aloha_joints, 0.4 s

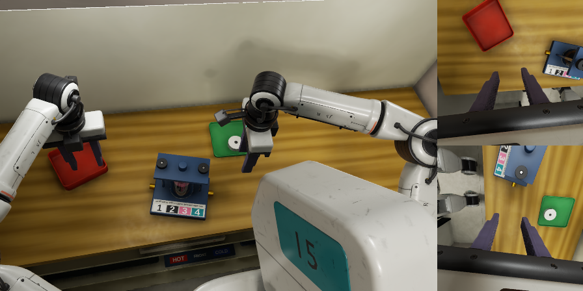R joints 128 15 -108 86 -53 88 -21, 441 -45 235, 0 -1 -100, 99 -10 0, 48. L joints 129 49 -119 83 -66 95 -148, 495 341 215, 0 0 -100, 6 -100 0, 48. Torso joints 338. Camera 43 187 990, 50 -19 -85, -19 -98 11
[2.249, 0.863, -2.081, 1.447, -1.157, 1.657, -2.587, 0.38, 2.238, 0.269, -1.888, 1.500, -0.931, 1.529, -0.359, 0.38, 0.338]

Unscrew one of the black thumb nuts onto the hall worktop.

[2.252, 0.863, -2.080, 1.448, -1.157, 1.658, -2.585, 0.38, 2.321, 0.131, -2.037, 1.411, -0.783, 1.443, 0.433, 0.38, 0.337]
